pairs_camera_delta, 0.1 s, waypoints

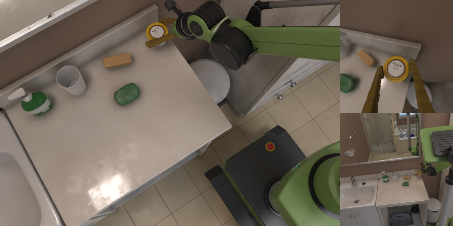R -43 -260 1050, -54 -7 84, 47 -85 23, 74. Camera 1025, 0 -25 -97

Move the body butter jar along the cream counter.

position x=+2 y=+21 z=-6 rotation rx=+0.1 ry=-0.1 rz=+0.0 grip=-9
